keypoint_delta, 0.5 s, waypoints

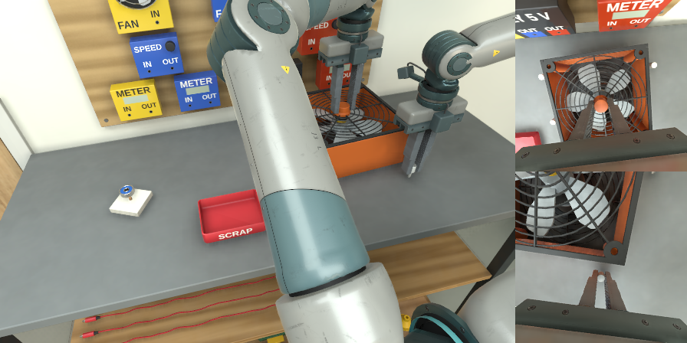R 328 512 585, 0 100 0, 96 0 29, 16. L 187 426 720, 0 100 0, 96 0 29, 31. Base. Camera 546, -3 66 75, 100 5 0

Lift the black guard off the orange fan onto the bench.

R500498500481500494518500505 L492481498490500498509500503 B500500500
